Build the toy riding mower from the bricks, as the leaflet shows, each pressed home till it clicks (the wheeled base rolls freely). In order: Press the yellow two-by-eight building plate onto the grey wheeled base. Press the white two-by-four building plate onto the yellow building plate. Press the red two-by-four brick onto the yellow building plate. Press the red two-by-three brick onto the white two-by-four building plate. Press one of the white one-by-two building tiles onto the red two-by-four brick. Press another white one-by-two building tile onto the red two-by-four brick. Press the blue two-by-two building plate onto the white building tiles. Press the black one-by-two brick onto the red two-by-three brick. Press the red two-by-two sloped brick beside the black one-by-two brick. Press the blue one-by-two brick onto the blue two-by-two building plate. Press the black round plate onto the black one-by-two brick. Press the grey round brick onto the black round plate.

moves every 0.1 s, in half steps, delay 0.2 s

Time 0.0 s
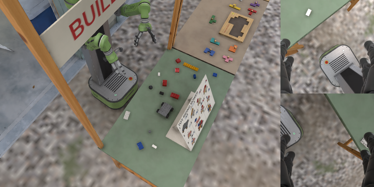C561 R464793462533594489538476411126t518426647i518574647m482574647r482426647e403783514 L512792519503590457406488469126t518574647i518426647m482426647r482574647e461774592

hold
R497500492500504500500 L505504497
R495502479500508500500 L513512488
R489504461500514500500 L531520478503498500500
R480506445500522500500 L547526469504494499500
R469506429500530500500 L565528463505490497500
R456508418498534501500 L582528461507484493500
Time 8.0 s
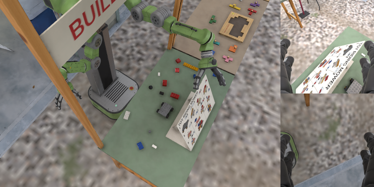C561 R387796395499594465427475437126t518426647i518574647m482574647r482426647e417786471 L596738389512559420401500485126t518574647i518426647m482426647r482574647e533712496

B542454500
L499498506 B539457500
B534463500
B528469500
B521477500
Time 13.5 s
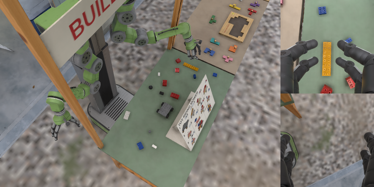C561 R391796350499594465427475437126t518426647i518574647m482574647r482426647e422786423 L609809501548583472450500414034t518525646i518475646m482475646r482525646e503765505

hold
L499498498
hold
L499500498
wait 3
R498510501e500498500 L498508501e500512500
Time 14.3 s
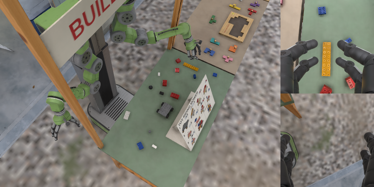C561 R391796350499594465427475437126t518426647i518574647m482574647r482426647e422786423 L609809501548583472450500414034t518525646i518475646m482475646r482525646e503765505

R498526501e500526500 L498524501e500528500
R498542501e498546497 L500540500e500542500
R499550498e499554498 L499548498e500550500
R499550498e500550500 L500548500e500550500
R498542501e499544498 L498540501e500544500
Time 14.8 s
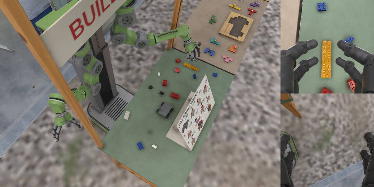C561 R391803350499594465426476437126t518426647i518574647m482574647r482426647e422792423 L609816501548583472450500414034t518525646i518475646m482475646r482525646e503770505

R498530501e500530500 L498528501e500532500
Re500512500
hold
hold
hold
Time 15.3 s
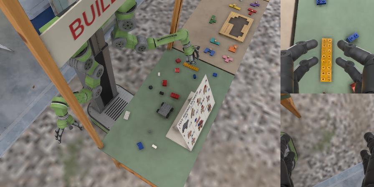C561 R391811350499594465427475437126t518426647i518574647m482574647r482426647e422801423 L609824501549583472450500414034t518525646i518475646m482475646r482525646e503780505

hold
L498498501499500498500
L498502501497500495500
L498522501497500492500
L500542503497500492500
L500552503497500495500
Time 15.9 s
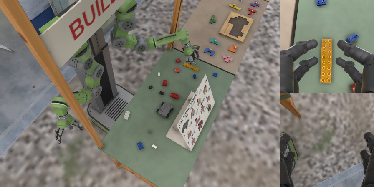C561 R391811350499594465427475437126t518426647i518574647m482574647r482426647e422801423 L609824501550581470450500414034t518525646i518475646m482475646r482525646e502780505

L498550501498500497500
L498540501
L498524501
L497510500
hold
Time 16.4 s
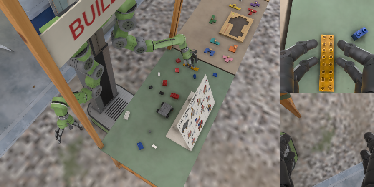C561 R391811350499594465427475437126t518426647i518574647m482574647r482426647e422801423 L609836501553579469449500414034t518525646i518475646m482475646r482525646e500784505

hold
hold
L500508500t500498500i500502500m500502500r500498500
L500518500t500495500i500504500m500504500r500496500
Li500504500m500504500r500496500
Lt500495500i500504500m500504500r500496500
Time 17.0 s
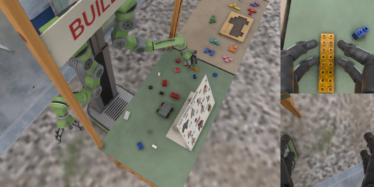C561 R391811350499594465427475437126t518426647i518574647m482574647r482426647e422801423 L609838501553579469450500414033t518524646i518475646m482475646r482525646e500785505

Lt500495500i500504500m500504500r500496500
Lt500495500i500504500m500504500r500496500
Lt500495500i500504500m500504500r500496500
Lt500495500i500504500m500505500r500495500
Lt500495500i500504500m500505500r500495500
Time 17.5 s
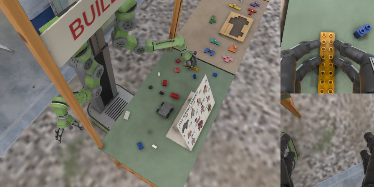C561 R391811350499594465427475437126t518426647i518574647m482574647r482426647e422801423 L609840501553579469450500414019t518516646i518481646m482481646r482519646e500785505

Lt500495500i500504500m500505500r500495500
Lt500495500i500504500m500501499r500499499
Lt500495500i500504500m500500499r500500499
L500504500t500495500i500505500
Lt500497500i500505500m500501500
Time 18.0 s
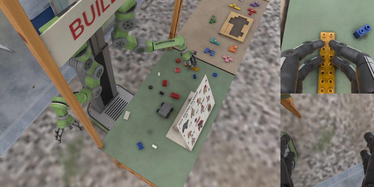C561 R391811350499594465427475437126t518426647i518574647m482574647r482426647e422801423 L609839501553579469450500414006t518509646i518487646m482483647r482517647e500785505

L498500501i500505500m500500501
L498494501i500505500m500500501
L498488501t500497499i500504498m500504499r500496499
L500482500t500495498i500505497m500506497r500494498
L500478500i500505497m500506498
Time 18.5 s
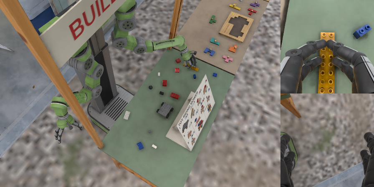C561 R391811350499594465427475437126t518426647i518574647m482574647r482426647e422801423 L609839501553579469450500414000t518505647i518492647m482483647r482517646e500785505

L498476501m500503499r500497499
L498478501r500499500
L500484500
L500492500
Lt500497498
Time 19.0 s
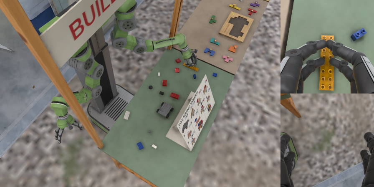C561 R391811350499594465427475437126t518426647i518574647m482574647r482426647e422801423 L609834501553579469450500414000t518504647i518492647m482489645r482512645e500784505

Li500505498
hold
Lt500497499
L498496501t500503500i500499499m500497501r500503501
Lt500514500i500489500m500491501r500509501
Lt500519500i500483500m500487501r500512501
L497504500t500517500m500489501r500511501
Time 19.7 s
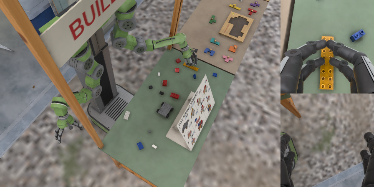C561 R391811350499594465427475437126t518426647i518574647m482574647r482426647e422801423 L609833501553579469450500414000t518506646i518491646m482488645r482513645e500783505

L497510500
L498516501
L498516501r500501500
L498514501
L500508500
